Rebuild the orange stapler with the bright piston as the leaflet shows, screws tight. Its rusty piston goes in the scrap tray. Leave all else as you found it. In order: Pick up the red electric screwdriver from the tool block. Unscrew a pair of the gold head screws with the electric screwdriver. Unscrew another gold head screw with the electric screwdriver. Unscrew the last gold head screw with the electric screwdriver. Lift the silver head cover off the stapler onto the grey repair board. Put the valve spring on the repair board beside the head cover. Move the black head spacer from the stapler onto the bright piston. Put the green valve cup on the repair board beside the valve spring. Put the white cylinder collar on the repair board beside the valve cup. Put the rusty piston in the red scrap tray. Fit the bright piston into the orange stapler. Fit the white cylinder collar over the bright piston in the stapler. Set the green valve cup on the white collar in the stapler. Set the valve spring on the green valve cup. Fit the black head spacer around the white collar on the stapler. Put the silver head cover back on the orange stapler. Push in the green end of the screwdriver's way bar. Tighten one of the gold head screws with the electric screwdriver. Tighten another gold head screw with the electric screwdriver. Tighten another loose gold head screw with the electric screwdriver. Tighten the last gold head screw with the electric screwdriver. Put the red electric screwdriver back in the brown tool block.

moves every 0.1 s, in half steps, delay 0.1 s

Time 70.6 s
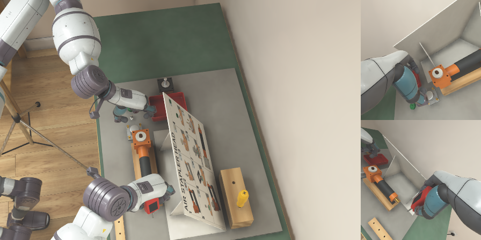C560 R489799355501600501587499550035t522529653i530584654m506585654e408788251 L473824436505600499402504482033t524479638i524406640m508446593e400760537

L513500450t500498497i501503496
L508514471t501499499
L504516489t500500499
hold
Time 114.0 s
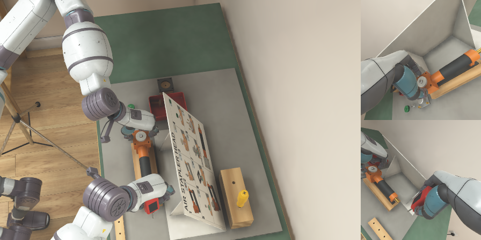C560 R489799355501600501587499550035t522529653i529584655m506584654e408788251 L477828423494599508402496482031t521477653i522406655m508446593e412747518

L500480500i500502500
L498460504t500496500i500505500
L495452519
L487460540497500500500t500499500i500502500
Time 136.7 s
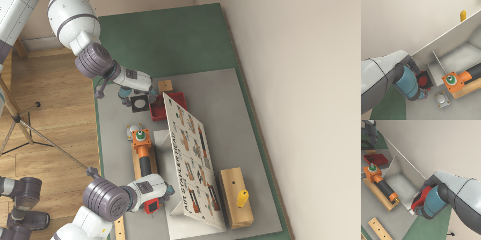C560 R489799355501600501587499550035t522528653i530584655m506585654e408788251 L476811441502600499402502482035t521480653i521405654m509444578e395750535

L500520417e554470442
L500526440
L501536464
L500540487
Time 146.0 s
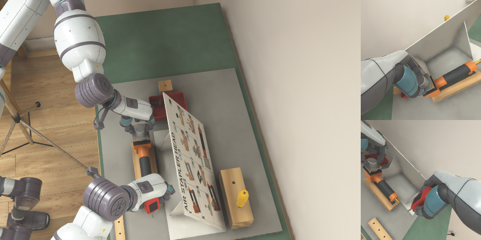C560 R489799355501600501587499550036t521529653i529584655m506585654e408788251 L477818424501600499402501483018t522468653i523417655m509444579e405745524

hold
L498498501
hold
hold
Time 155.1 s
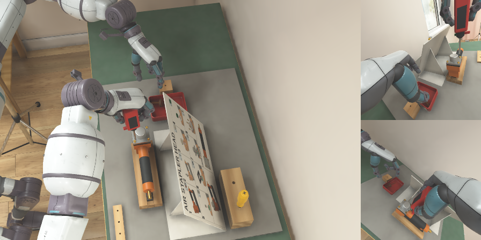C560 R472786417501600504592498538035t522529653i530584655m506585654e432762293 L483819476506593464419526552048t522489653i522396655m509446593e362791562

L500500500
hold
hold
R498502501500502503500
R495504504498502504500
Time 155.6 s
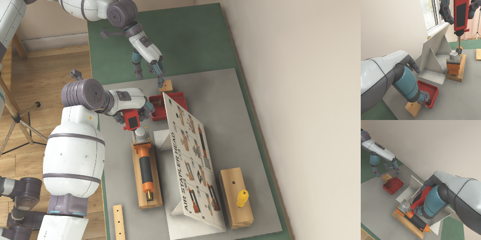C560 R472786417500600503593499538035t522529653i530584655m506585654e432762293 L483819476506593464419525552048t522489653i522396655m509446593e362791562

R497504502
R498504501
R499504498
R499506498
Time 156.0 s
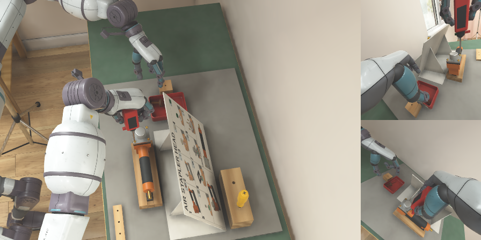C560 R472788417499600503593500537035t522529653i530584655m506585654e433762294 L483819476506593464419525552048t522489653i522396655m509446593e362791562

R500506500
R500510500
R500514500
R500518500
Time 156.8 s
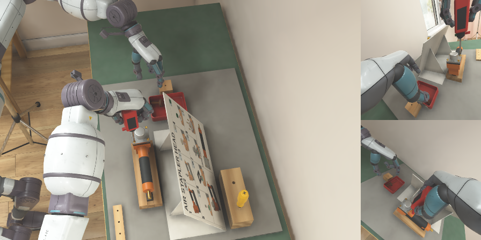C560 R471788417500600503593499537035t522529653i530584655m506585654e433763294 L483819476506593464419525552048t522489653i522396655m509446593e362791562

hold
R503518500
hold
R503518500
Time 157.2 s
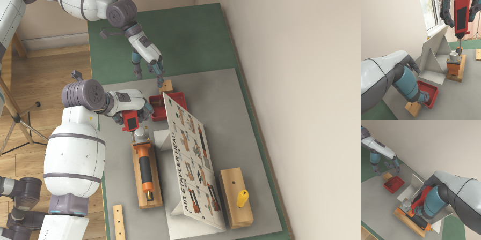C560 R472788417499600503593499537035t522529653i530584655m506585654e433763294 L483819476506593464419525552048t522489653i522396655m509446593e362791562

hold
R502520499
hold
hold
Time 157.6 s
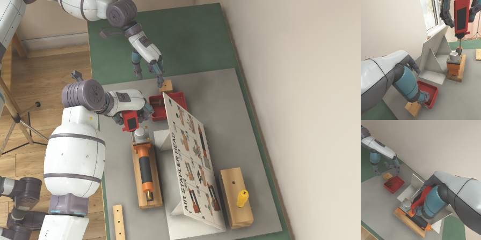C560 R471789417499600503593499537035t522529653i530584655m506585654e433763294 L483819476506593464419525552048t522489653i522396655m509446593e362791562

hold
R503520500
hold
hold
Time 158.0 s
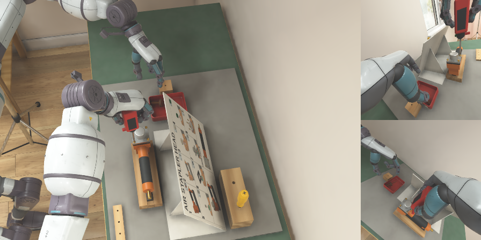C560 R471789417500600503593499537035t522529653i530584655m506585654e433763294 L483819476506593464419525552048t522489653i522396655m509446593e362791562

hold
R503520500
hold
hold
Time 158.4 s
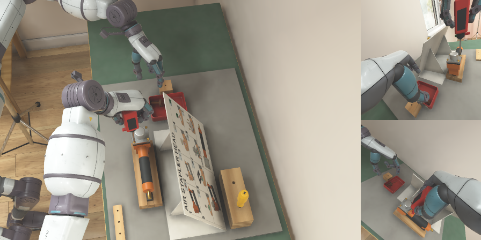C560 R471789417500600503593499537035t522529653i530584655m506585654e433763294 L483819476506593464419525552048t522489653i522396655m509446593e362791562

hold
hold
hold
hold
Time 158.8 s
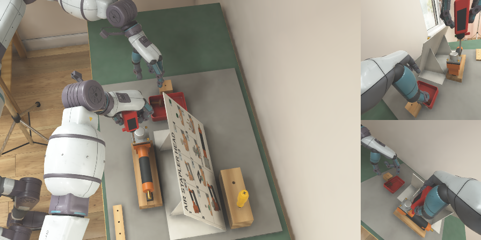C560 R471789417499600503593499537035t522529653i530584655m506585654e433764294 L483819476506593464419525552048t522489653i522396655m509446593e362791562

hold
hold
hold
Rt514538488i499479492m499484495
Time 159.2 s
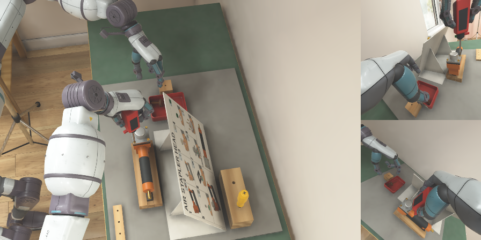C560 R471789418500600503592499539035t511529652i530581654m507588654e433764294 L483819476506593464419525552048t522489653i522396655m509446593e362791562

Rt518538488i499480493m499483495
hold
R505514496498504501500t519538488
R503506498498498501500
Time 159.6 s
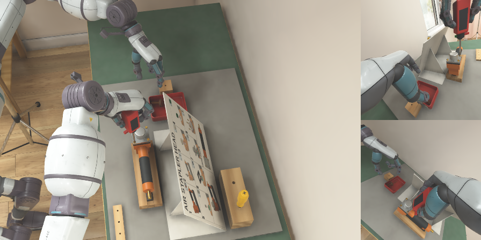C560 R471789418500600503592499540035t512529652i530581654m507588654e433764293 L483819476506593464419525552048t522489653i522396655m509446593e362791562

R503498498498490501500t520539488
R503494498500480503500
R500490500501474502500t519539487i499479493e498508491
R498490501500474500500e500512490
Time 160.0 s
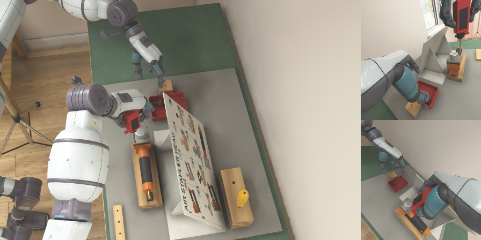C560 R472789417498600502584500554036t519528653i530582654m506585654e433767291 L483819476506593464419525552048t522489653i522396655m509446593e362791562

R496490501500476500500e501514492
R497490500500476500500i499477492m500488496e502516493
R498490501500474500500e503514498
R498490501501474502500
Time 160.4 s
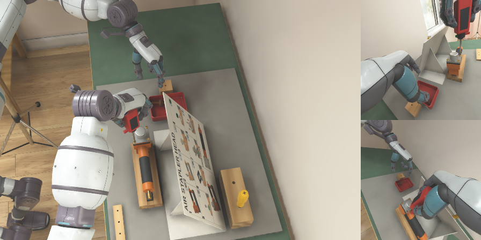C560 R472789417499600502572500570035t527528653i530584655m506583654e434771290 L483819476506593464419525552048t522489653i522396655m509446593e362791562

R496490501501476502500t505539487
R497492500500476500500
R500498500500478500500t500538487i499474491m500492496 L500500500
R500498500500486503500
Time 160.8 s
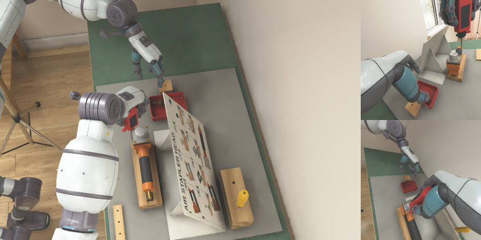C560 R471787418499600502558499582034t530529653i529585655m506582654e435775290 L483819476506593464419525552048t522489653i522396655m509446593e362791562

Rt499538487
hold
hold
R500476500t499537488m501491497
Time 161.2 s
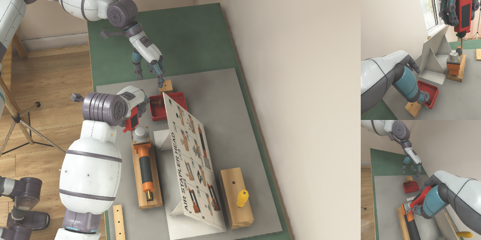C560 R471787418498600501556500583034t528529653i528585655m505582653e435775290 L483819476506593464419525552048t522489653i522396655m509446593e362791562

R501456502
R503456508500508500500e497468512
R508470514500518500500t499537487m501490496e498466517
R515484519499526498500e497464520
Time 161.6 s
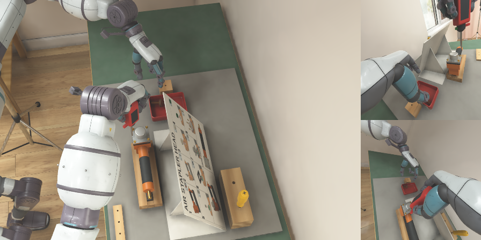C560 R472780419497600502561500579035t527529653i528585655m505583654e435770293 L483819476506593464419525552048t522489653i522396655m509446593e362791562

R519494525499532498500
R522498529500538500500
R521496531502538499500t500537488
R523498530500538497500
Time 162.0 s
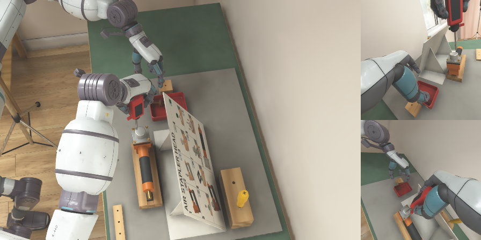C560 R477779425497600502579501561035t525529653i528585655m506584654e435763300 L483819476506593464419525552048t522489653i522396655m509446593e362791562

R520500530499538498500
R518504527499534498500t500537488i501474492e501470537
R514510522500526497500e500478530
R508524511499514498500e502496513
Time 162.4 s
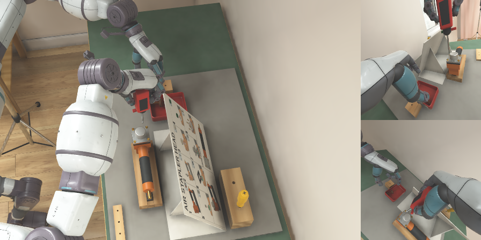C560 R481780431498600503592500540035t523529653i529585655m506584654e436757308 L483819476506593464419525552048t522489653i522396655m509446593e362791562

R504534502499506498500e504508502
R502524499
hold
hold
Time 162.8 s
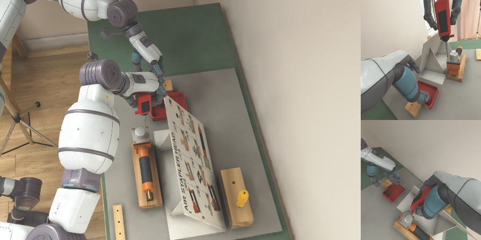C560 R482786431499600502593500537035t523529653i530584655m506584654e436759308 L483819476506593464419525552048t522489653i522396655m509446593e362791562

hold
hold
R498502501499500498500
R498506501496500495500
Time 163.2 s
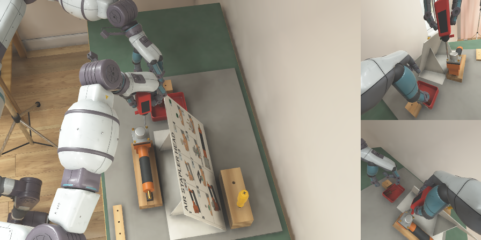C560 R481786431500600502593500537035t523529653i530584655m506584654e436759308 L483819476506593464419525552048t522489653i522396655m509446593e362791562

R498506501
R498504501
R498504501
R500506500t501538487m501487495
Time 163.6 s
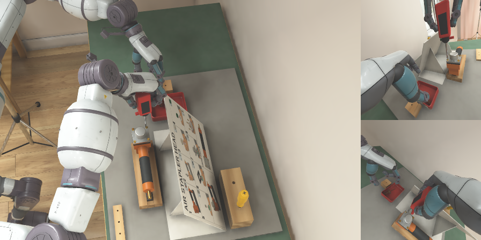C560 R481787431501600501593498537035t523529653i530584655m506584654e436758309 L483819476506593464419525552048t522489653i522396655m509446593e362791562

R500508500
R499508498
R500512500
R500516500
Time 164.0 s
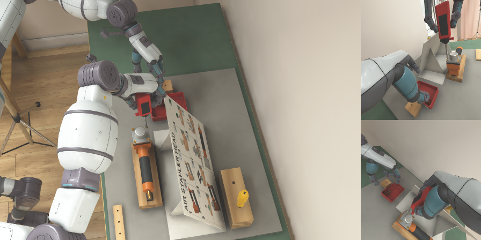C560 R481788431502600501593498537035t521529653i530584655m506585654e437759308 L483819476506593464419525552048t522489653i522396655m509446593e362791562

R502518499
hold
hold
hold
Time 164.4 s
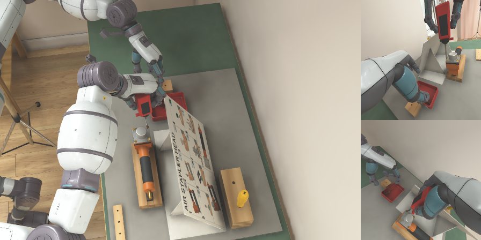C560 R481788431502600501593497537035t521529653i530584655m506585654e437760308 L483819476506593464419525552048t522489653i522396655m509446593e362791562

hold
R501516502
R501518502
hold
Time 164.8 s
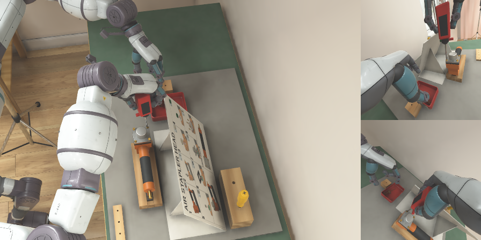C560 R481788431502600501593497537035t521529653i530584655m506585654e437760308 L483819476506593464419525552048t522489653i522396655m509446593e362791562

Rt504537488i499476492m500487496
R502518499
hold
hold
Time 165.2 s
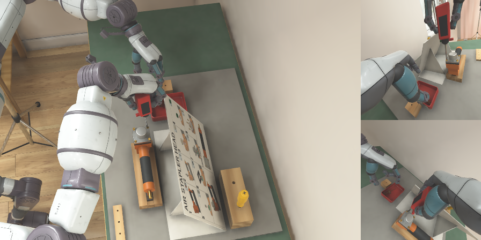C560 R481789431502600501593497537035t521529653i529584654m506585654e437760308 L483819476506593464419525552048t522489653i522396655m509446593e362791562

R502518499
hold
hold
hold
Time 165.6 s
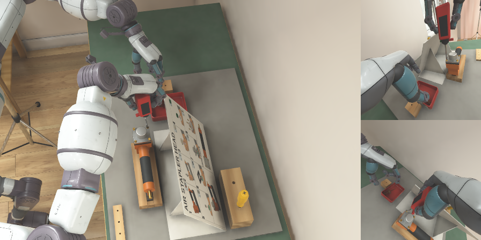C560 R481789431502600501593497537035t521529653i529584654m506585654e437760308 L483819476506593464419525552048t522489653i522396655m509446593e362791562

R503518500
hold
hold
hold
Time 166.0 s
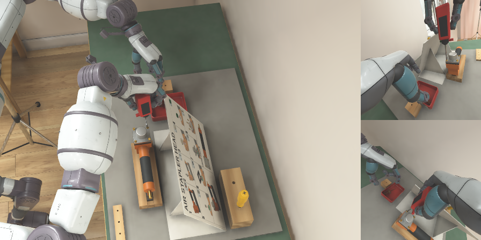C560 R481789431502600501593497537035t521529653i529584654m506585654e437760308 L483819476506593464419525552048t522489653i522396655m509446593e362791562

hold
hold
R502516499t505538487
hold
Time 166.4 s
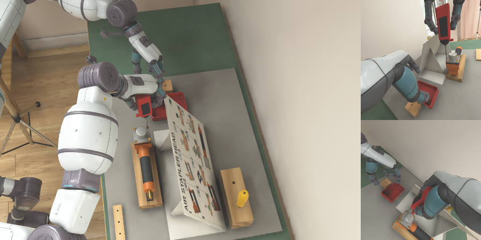C560 R481789431502600501593497537035t521529653i529584654m506585654e437760308 L483819476506593464419525552048t522489653i522396655m509446593e362791562

hold
hold
hold
hold
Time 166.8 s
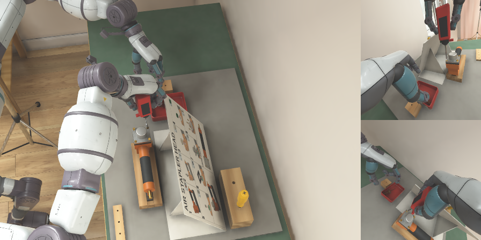C560 R481789431502600501593497537035t521529653i529584654m506585654e437760308 L483819476506593464419525552048t522489653i522396655m509446593e362791562

hold
hold
Rt513537488i500478493m500483495
Rt516538488
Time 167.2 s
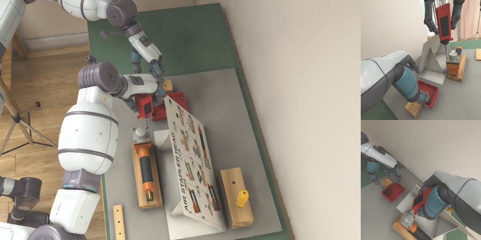C560 R481790432502600501592497539036t513529652i530582654m507588654e437761308 L483819476506593464419525552048t522489653i522396655m509446593e362791562

R502514496
Rt518538488
R502510496500500503500
R502502496500494503500
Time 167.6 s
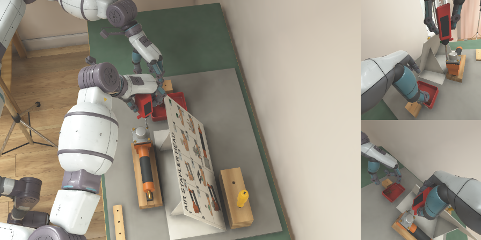C560 R481789432502600501592497540036t514529652i531582654m507588654e437761308 L483819476506593464419525552048t522489653i522396655m509446593e362791562

R503494498498486501500t519539487
R502490499498478501500e500508490
R498488501500474503500e501510492
R497488500501474502500e503516490
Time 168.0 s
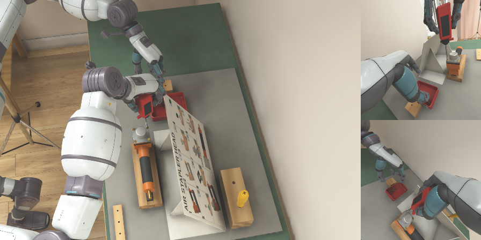C560 R481789431501600501584498554036t520528653i531583654m507585654e437763306 L483819476506593464419525552048t522489653i522396655m509446593e362791562

R497490500500474500500m499487495e502516489
R498490501500474500500e502514493
R497490502501476502500
R498490501501476502500t505539487i499476492m500490496
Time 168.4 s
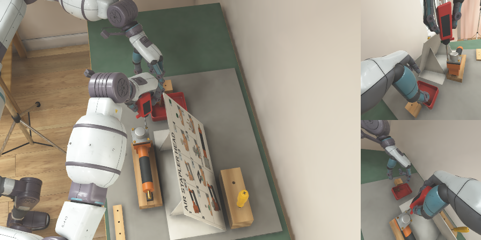C560 R481789431501600501571498570035t528528653i530584655m506583654e438767304 L483819476506593464419525552048t522489653i522396655m509446593e362791562

R497496500500476500500t502538487i499474491
R497498500500474500500t500537487
R500498500501480502500
R500498500t499537487
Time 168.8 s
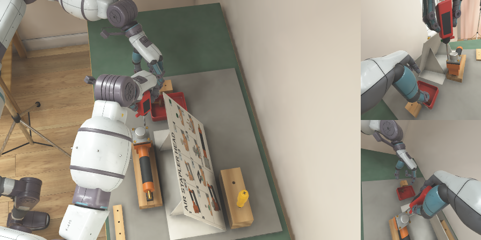C560 R481787431501600502556498583034t530529653i529585655m505582653e440772304 L483819476506593464419525552048t522489653i522396655m509446593e362791562

hold
hold
Rt499537487
R500496500
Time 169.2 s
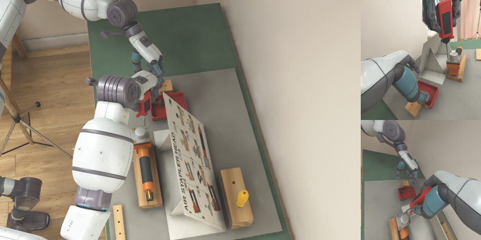C560 R481787431501600502556498583034t529529653i529585655m505582654e440772304 L483819476506593464419525552048t522489653i522396655m509446593e362791562

R500488500500502500500t498537488m501490496
R497478500500506500500
R493482500499514498500
R491490502499522498500e490468500
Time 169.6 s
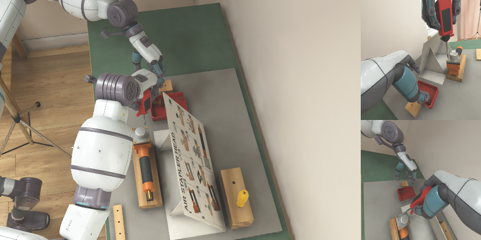C560 R480785431501600502560498580035t526529653i529585655m505583654e439770304 L483819476506593464419525552048t522489653i522396655m509446593e362791562

R490494503500528500500t499538488
R490494503500532500500
R490494503500534500500
R488494501500534500500
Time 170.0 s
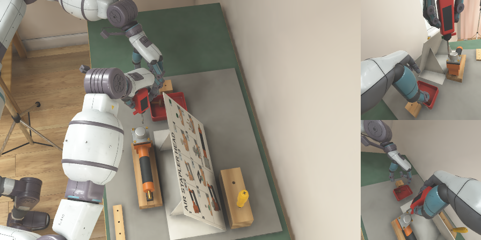C560 R478784432501600501575498567035t524528653i529584655m505584654e437765304 L483819476506593464419525552048t522489653i522396655m509446593e362791562

R488494501499534498500
R486496501499534498500e490462517
R480498497499530498500e490468510
R474502492500524500500e490474503
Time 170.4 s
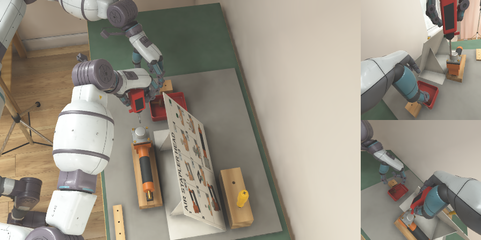C560 R475784432501600501590498543035t523528653i529584654m505584654e435757307 L483819476506593464419525552048t522489653i522396655m509446593e362791562

R470508487500514500500
R472508483t501538487i500476492m501488495
R483506488
R495500496498500501500
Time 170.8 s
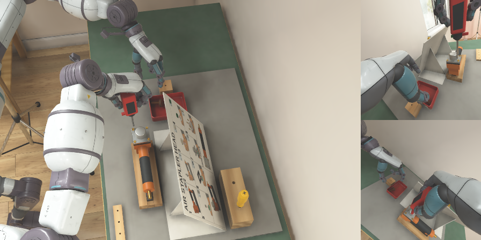C560 R470785429502600501593498538035t523529653i529584655m505584654e434755304 L483819476506593464419525552048t522489653i522396655m509446593e362791562

hold
hold
R500502500498500501500
R500506500
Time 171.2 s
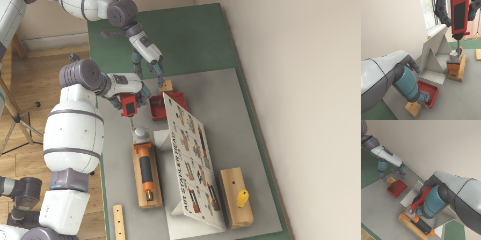C560 R470786429501600500593499537035t523529653i529584655m505584654e434755305 L483819476506593464419525552048t522489653i522396655m509446593e362791562

R501508502498500501500
R501506502
R500506500
R499506498
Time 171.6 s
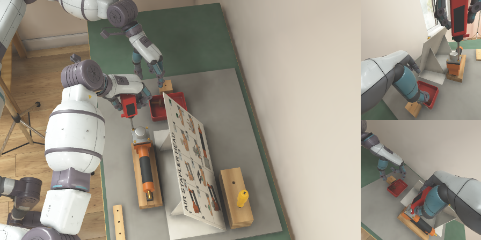C560 R470788430500600500593500537035t523529653i529584655m505584654e434756306 L483819476506593464419525552048t522489653i522396655m509446593e362791562

R499506498
R500510500
R500514500
R500518500
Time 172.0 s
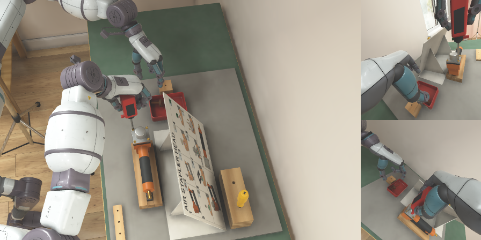C560 R470788429501600500593499537035t522529653i529584654m505584653e435756305 L483819476506593464419525552048t522489653i522396655m509446593e362791562

Rt501538487
R503518500
hold
hold
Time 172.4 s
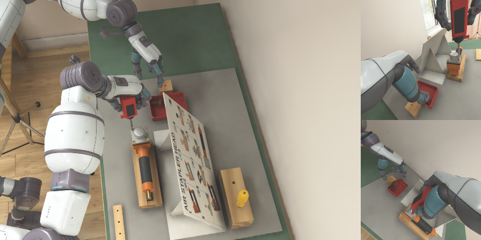C560 R469788429501600500593499537035t521529653i529584654m505585653e435757305 L483819476506593464419525552048t522489653i522396655m509446593e362791562

R503518500
hold
hold
R503518500
